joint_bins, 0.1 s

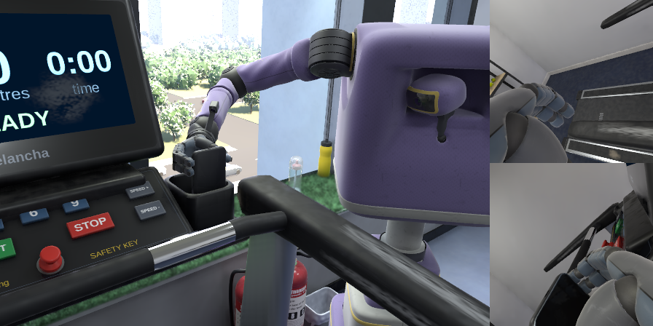R joints 122 127 -138 116 13 10 136, 372 -490 1139, 70 70 -11, 71 -71 -1, 68, tips 17 -1 106, 26 83 106, 7 83 106. L joints 114 3 -76 74 71 -98 67, 515 -26 1371, 0 0 -100, -100 0 0, 83, tips 17 11 104, 26 -92 107, 7 -92 107. Torso joints 466. Camera 1101 -317 1413, -93 -13 -35, -14 99 2

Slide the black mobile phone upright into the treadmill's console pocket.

129 128 126 127 128 129 127 162 128 128 128 128 128 128 128 128 128 128 128 128 128 128 128 128 255 128 128 128 128 128 128 128 128 128 128
